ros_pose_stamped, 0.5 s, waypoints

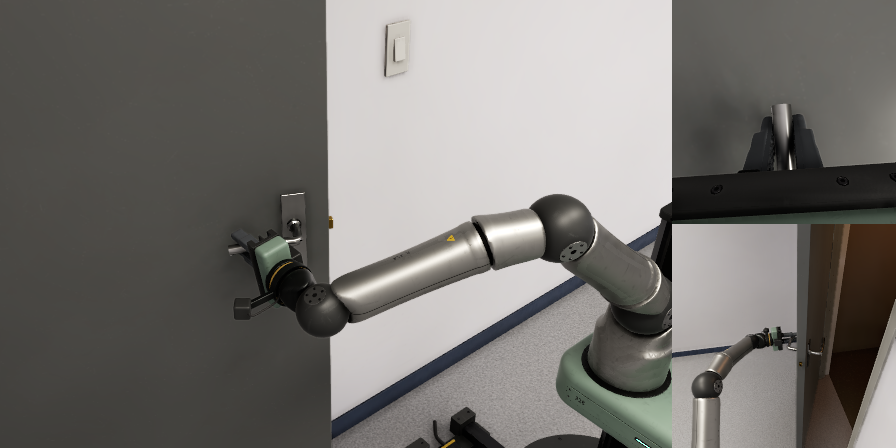R 639 -400 1020, -1 -100 0, 16 0 99, 16. Base. Camera 1106 454 1650, -52 -67 -53, -79 62 -1
pose: {position: {x: 0.6391, y: -0.3999, z: 1.0201}, orientation: {x: 0.705, y: 0.052, z: -0.059, w: 0.705}}
gripper: {position: 0.0159}
base: {forward: 0.0000, left: 0.0000, turn_left: 0.000}

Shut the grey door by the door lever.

pose: {position: {x: 0.5731, y: -0.5900, z: 1.0210}, orientation: {x: 0.687, y: 0.160, z: 0.055, w: 0.707}}
gripper: {position: 0.0003}
